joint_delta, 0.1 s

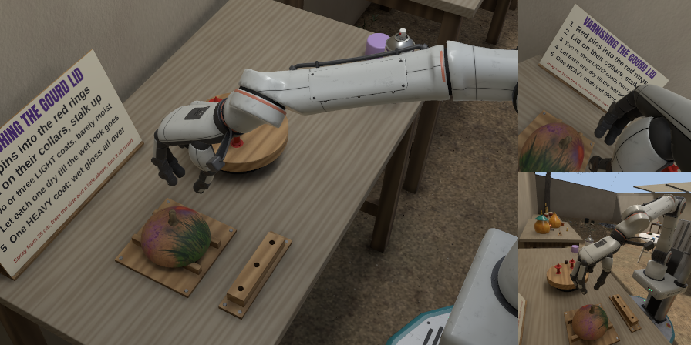R joints -22 15 92 -35 44 25, 704 221 953, 6 0 -100, 100 -1 6, 29, tips 22 41 176, 34 92 178, 9 92 177, -14 57 93, -30 55 84. Torso joints 367. Base. Camera 167 902 1920, 33 -58 -74, -87 -49 0

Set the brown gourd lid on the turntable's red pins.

R464520470474523537501t500500500i500500500m500500500r499500500l500500500 B500500500
